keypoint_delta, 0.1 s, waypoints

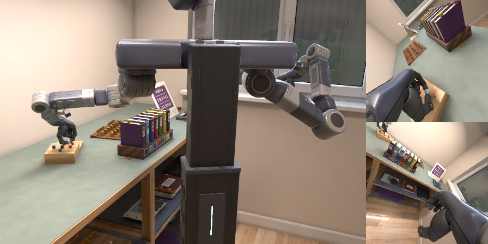R 435 299 1459, -2 99 14, -72 -11 68, 50, tips 15 14 124, 21 79 125, 4 79 125, -13 80 122, -27 82 109. L -488 509 1396, 0 100 0, -40 0 -92, 2, tips 18 -34 106, 19 -58 108, 7 -45 63, -10 -41 56, -22 -41 51. Base. Camera 590, 0 28 96, 100 -2 0

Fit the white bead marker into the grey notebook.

R500500500504500497496499502t500500500i500501500m500500500r500500500l500500500 L531469515504499504496499497t501494498i501506497m500500500r499498499l500500500 B500500500
